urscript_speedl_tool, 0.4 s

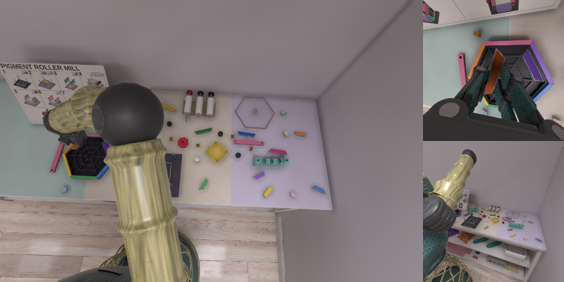R -518 883 328, -25 96 9, 90 27 -35, 18. Base. Camera 1000, 5 93 35, 100 -5 0

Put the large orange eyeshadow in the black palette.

speedl(in_tool([-0.051, -0.072, 0.109, 0.05, 0.10, 0.30]), a=5)
rq_move(236)
set_base([0.000, 0.000, 0.000])
